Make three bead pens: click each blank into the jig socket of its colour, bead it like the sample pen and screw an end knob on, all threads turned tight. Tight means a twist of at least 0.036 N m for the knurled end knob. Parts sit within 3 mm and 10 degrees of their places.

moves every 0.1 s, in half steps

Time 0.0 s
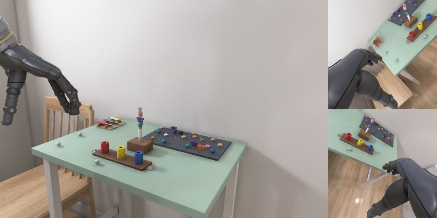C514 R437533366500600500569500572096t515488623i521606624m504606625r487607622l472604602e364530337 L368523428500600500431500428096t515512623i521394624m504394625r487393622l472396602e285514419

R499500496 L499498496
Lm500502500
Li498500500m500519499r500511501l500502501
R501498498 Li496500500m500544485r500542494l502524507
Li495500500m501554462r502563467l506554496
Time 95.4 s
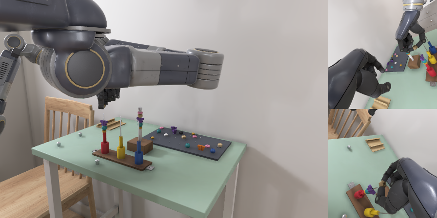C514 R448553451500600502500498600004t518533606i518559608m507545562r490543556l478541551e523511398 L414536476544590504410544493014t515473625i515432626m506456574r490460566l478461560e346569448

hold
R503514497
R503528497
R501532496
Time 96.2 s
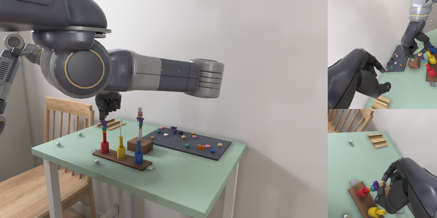C514 R449564450500600502500498600004t518533606i518559608m507545562r490543556l478541551e523517396 L414536475544590504410544493014t515473625i515432626m506456574r490460566l478461560e346569448

hold
hold
hold
Rt501503499i501497499
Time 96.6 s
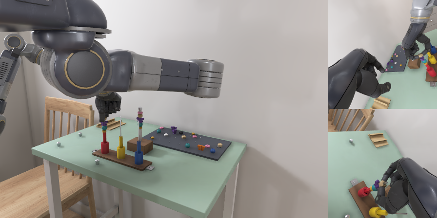C514 R449565450500600502500498600004t518533606i518559608m507545562r490543556l478541551e523517396 L414536476544590504410544493014t515473625i515432626m506456574r490460566l478461560e346569448

Rt500500499i500499500
Rt500498500i500501500
Rt500497500i500502499
Rt500496500i500504499
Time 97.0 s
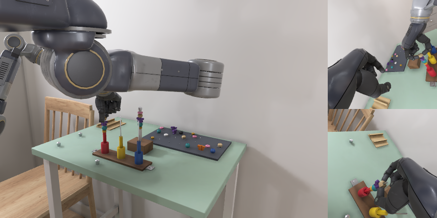C514 R449565450500600502500498600008t518530606i518561608m507545562r490543556l478541551e523517396 L414536476544590504410544493014t515473625i515432626m506456574r490460566l478461560e346569448

Rt499492500i499509499m500499503r500499502l500499502
Rt499495500m500498507r501496503l501497503
Ri499504500m500498507r500499505l501498505
Rm500500506r500499503
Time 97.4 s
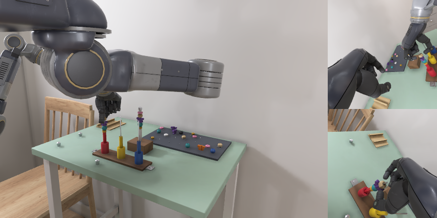C514 R449565450500600502500498600016t517525606i517569607m507543570r490541560l479539555e523517396 L414536476544590504410544493014t515473625i515432626m506456574r490460566l478461560e346569448

Rm500501505r500501505
R501484498l500500502
R501456498
R516442504500502500500r500500502l500500502
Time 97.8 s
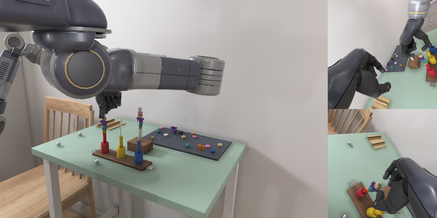C514 R449559451500600502500498600017t517525606i517569607m507544574r490541564l478539558e523515396 L414536476544590504410544493014t515473625i515432626m506456574r490460566l478461560e346569448

R535446515500506500500
R564460529500510500500r500499501l501500502e521478463
R589474538500514500500r500499501e526484450
R605482544500518500500
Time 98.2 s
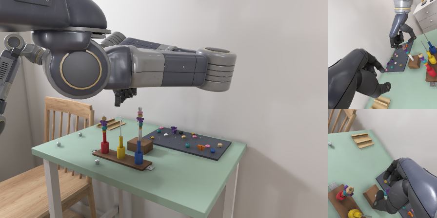C514 R465551458500600502509498600017t517525606i517569607m507544574r490540566l479539560e527511389 L414536476544590504410544493014t515473625i515432626m506456574r490460566l478461560e346569448

R610486547500520500500
R610496549500520500500
R610508549502520499500e511508470
R607526546502520499500e505514480
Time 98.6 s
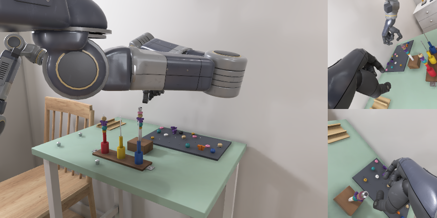C514 R489552469500600502524498597017t517525606i517569607m507544574r490540566l479539560e531512381 L414536476544590504410544492014t515473625i515432626m506456574r490460566l478461560e346569448

R603540545499520498500e502520491
R596556543499520498500e498526501
R589570540502520499500e495536503
R583576538502520499500e492538508
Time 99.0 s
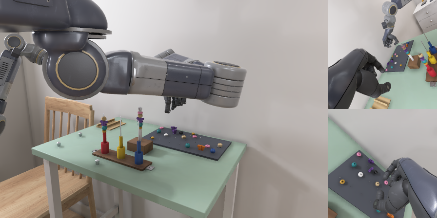C514 R508563477500600501537499593017t517525606i517569607m507544574r490540566l479539560e530518380 L414536476544590504410544492014t515473625i515432626m506456574r490460566l478461560e346569448

R580580537502518499500e489538513
R580582537501518498500
R580582537501518498500
R571574533502516499500
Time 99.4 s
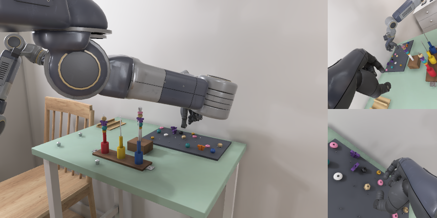C514 R528582486500600501550499586017t517525606i517569607m507544574r490540566l479539560e527526384 L414536475544590504410544492014t515473625i515432626m506456574r490460566l478461560e346569448

R557560526502514499500
R536538517501510498500
R512516507
hold
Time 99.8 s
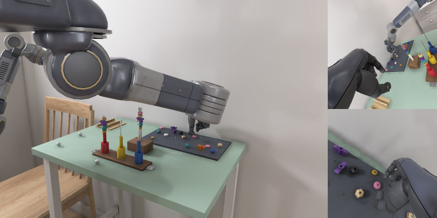C514 R535590490501600501555498583017t517525606i517569607m507544574r490540566l479539560e524530388 L414536476544590504410544493014t515473625i515432626m506456574r490460566l478461560e346569448

hold
hold
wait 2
R498498501
hold
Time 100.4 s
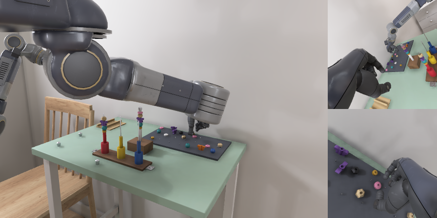C514 R535589490501600502555498583017t517525606i517569607m507544574r490540566l479539560e524530388 L414536475544590504410544493014t515473625i515432626m506456574r490460566l478461560e346569448

hold
hold
R501510502e496498509
R503524503
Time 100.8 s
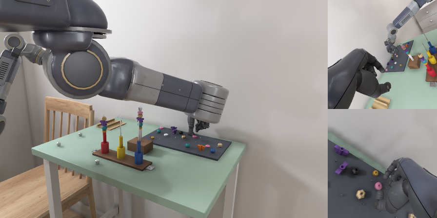C514 R535591490502600502555498583017t517525606i517569607m507544574r490540566l479539560e524530389 L414536475544590504410544493014t515473625i515432626m506456574r490460566l478461560e346569448

R502530501
R500526500
R498514499
hold
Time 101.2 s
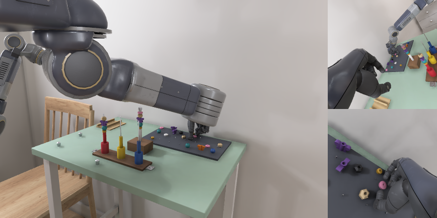C514 R535595491501600502555498583016t517525606i517569607m507544574r490540566l479539560e523532389 L414536475544590504410544493014t515473625i515432626m506456574r490460566l478461560e346569448

R499500498
hold
Rt500504501i500496501
hold
Ri501495500
R499502498t501503500i501494500
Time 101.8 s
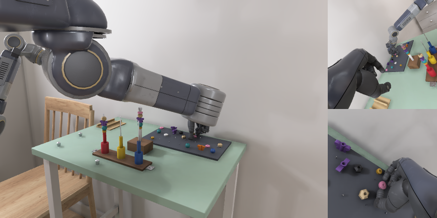C514 R535595491501600502555498583012t517528607i517565608m507544574r490540566l479539560e523532389 L414536475544590504410544493014t515473625i515432626m506456574r490460566l478461560e346569448

Ri501495500
Rt500503500i500495500
Rt500503500i500495500
Rt500501500i500499500
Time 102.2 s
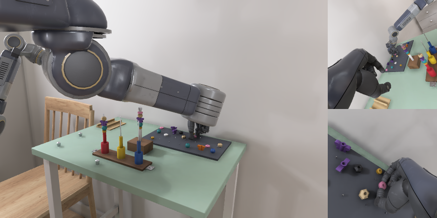C514 R535595491501600502555498583007t517530607i518560608m507544574r490540566l479539560e523532390 L414536475544590504410544493014t515473625i515432626m506456574r490460566l478461560e346569448

Rt500501499i500498499l500500499
Rt501504497i501496497m500500497r500500497l500500498
R499500498t501505497i501494497l501500497
R499488498m500500497r500500497
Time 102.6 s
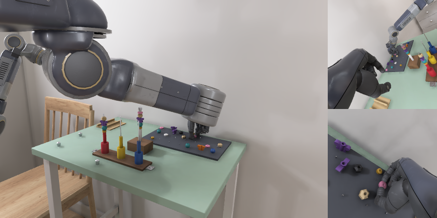C514 R535595491501600502555498583005t518532606i518559607m507544571r490540564l479539558e523532390 L414536475544590504410544493014t515473625i515432626m506456574r490460566l478461560e346569448

R497474497t500505499i501493498m500500497r500500497l501500497
R493466496i501493497m500500497r500500497
R483462490t499504498m500500497r500500497l500500498
R466450482m500500497r500500497l500500498e513476488
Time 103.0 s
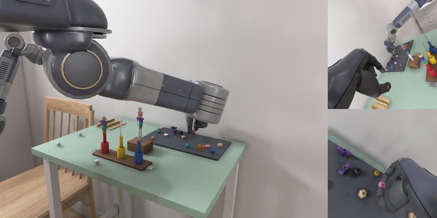C514 R533589490501600502555498583005t518532607i518559608m507544568r491540560l479539555e524530388 L414536475544590504410544493014t515473625i515432626m506456574r490460566l478461560e346569448

R445438473e516470483
R429430465501498502500m500500497r500501498l500501498e516470483
R421422461e513472486
R419420462498498501500e509466495
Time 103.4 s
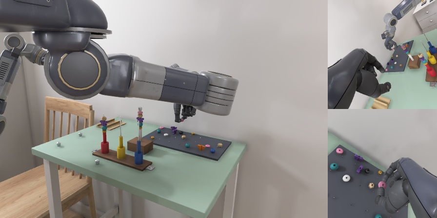C514 R517572482501600503554497584004t518532607i518559608m507544564r491541558l479540552e528524384 L414536475544590504410544493014t515473625i515432626m506456574r490460566l478461560e346569448

R419420462m500501498r499501499l500501499e507460502
R417422460498498501500e504460507
R414426459
R408436456498498501500r500501499l500501499
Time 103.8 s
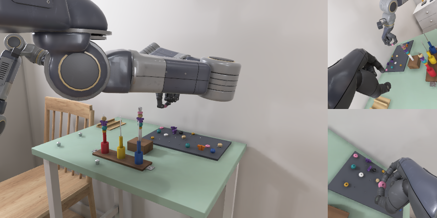C514 R502558475502600502554497584005t518532607i518559608m507545562r490541557l478541552e529516385 L414536475544590504410544492014t515473625i515432626m506456574r490460566l478461560e346569449

R401448454500496500500e492472525
R394464452e483476538
R393478450499498502500e480484543
R391496448e473494553
